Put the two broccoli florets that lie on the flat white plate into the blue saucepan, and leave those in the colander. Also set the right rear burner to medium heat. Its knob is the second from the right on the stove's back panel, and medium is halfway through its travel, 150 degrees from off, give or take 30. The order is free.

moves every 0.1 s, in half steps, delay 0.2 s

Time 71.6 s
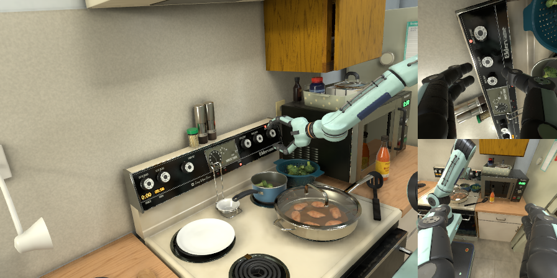C519 R768556432436535569573501568152t500408677i515590678m485590678e745521328 L559609561441531575505594465060t500542676i515460678m485460677e669536488

done
